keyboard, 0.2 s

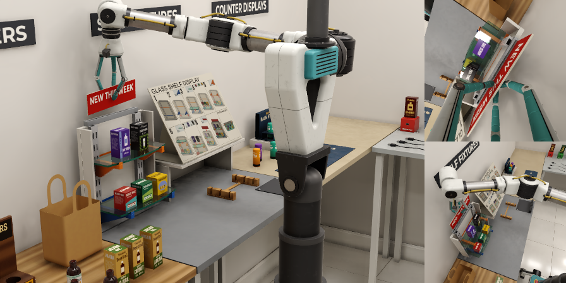R -343 416 2083, -7 99 12, -84 -12 54, 0, tips 0 -8 199, 4 3 199, -4 3 198. Base. Camera 837, 0 27 96, 100 1 0

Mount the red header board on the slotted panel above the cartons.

> a1 f1 z15
